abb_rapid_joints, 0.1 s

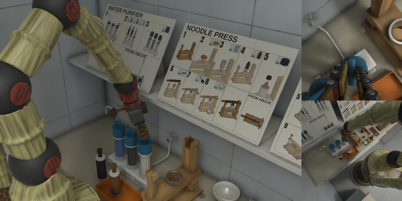R joints -23 -10 54 100 -16 20 64, 503 171 247, 29 2 -96, -44 -89 -15, 14. Torso joints 344. Camera -119 -680 992, 54 69 -48, 79 -61 -1
MoveAbsJ [-22.8,-9.6,54.0,100.2,-15.6,20.1,64.1], vmax, fine, tool0;
g_MoveTo 13.7;
Set_torso [344.1];

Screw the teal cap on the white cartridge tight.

MoveAbsJ [-22.7,-11.8,57.1,98.1,-13.8,20.9,91.6], vmax, fine, tool0;
g_MoveTo 11.7;
